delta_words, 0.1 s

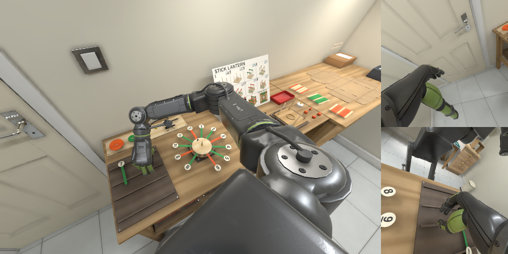R -164 552 273, 1 100 -3, 3 -3 -100, 18, tips 15 30 125, 24 63 126, 7 63 125, -10 40 66, -21 39 59. L -570 263 -174, 0 100 0, 66 0 -75, 96, tips 15 12 123, 21 -106 124, 4 -106 125, -13 -107 122, -28 -104 102. Base. Head -41 48. Camera 606, 0 74 67, 100 0 0

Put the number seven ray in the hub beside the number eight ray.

R left 48 up 1 away 2 cw 23 tipleft 1 open 1t500500499i500500500m500500500r500500500l500500500 L up 1 B500500500
